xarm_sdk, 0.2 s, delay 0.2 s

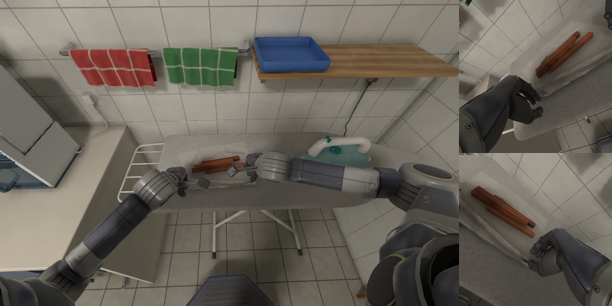R 469 -109 925, -2 0 -100, 100 8 -2, 12, tips 15 34 124, 21 60 126, 4 61 125, -13 60 122, -28 63 109. L 425 131 930, -2 0 -100, -100 -4 2, 12, tips 15 -33 124, 21 -60 126, 4 -60 125, -13 -60 122, -28 -62 110. Base. Camera 110 -5 1494, 64 -4 -77, -7 -100 0
right.set_servo_cartesian([468.9, -109.2, 924.7, -179.0, 0.0, 94.4])
right.set_gripper_position(104)
right.move_thumb(15.3, 33.7, 124.3)
right.move_index(21.1, 59.7, 125.8)
right.move_middle(3.8, 61.0, 125.5)
right.move_ring(-12.7, 59.9, 121.9)
right.move_little(-28.1, 63.0, 109.5)
left.set_servo_cartesian([424.6, 131.5, 930.4, 178.9, 0.1, -87.9])
left.set_gripper_position(105)
left.move_thumb(15.4, -33.3, 124.1)
left.move_index(20.7, -60.5, 125.5)
left.move_middle(4.2, -59.7, 125.3)
left.move_ring(-13.0, -59.6, 122.0)
left.move_little(-27.8, -61.8, 109.5)
base.move(0.0, 0.0, 0.0)

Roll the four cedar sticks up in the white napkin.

right.set_servo_cartesian([478.0, -101.8, 923.6, -178.5, -0.1, 94.4])
right.set_gripper_position(0)
right.move_thumb(15.9, 39.9, 122.3)
right.move_index(20.6, 53.6, 124.4)
right.move_middle(3.8, 56.7, 124.9)
right.move_ring(-12.7, 57.3, 122.0)
right.move_little(-27.1, 59.7, 109.5)
left.set_servo_cartesian([464.6, 133.9, 930.8, 178.7, 0.2, -84.0])
left.set_gripper_position(16)
left.move_thumb(15.4, -37.9, 123.1)
left.move_index(20.7, -55.6, 124.7)
left.move_middle(4.1, -56.7, 124.8)
left.move_ring(-12.0, -57.6, 121.1)
left.move_little(-27.7, -60.0, 109.5)
base.move(-0.1, 0.2, 0.0)
